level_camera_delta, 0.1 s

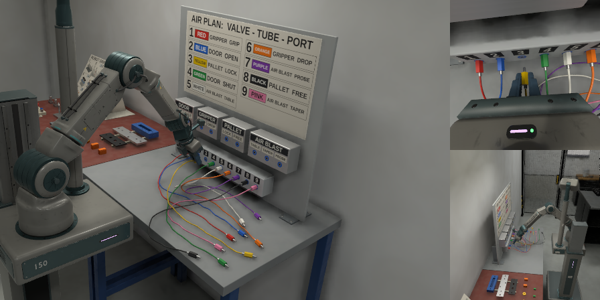R -54 743 1585, 37 86 34, 68 0 -74, 13. Base. Camera 1686, 3 40 92, 100 -8 0

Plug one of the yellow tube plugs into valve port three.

R506500511499499500487 B500500500
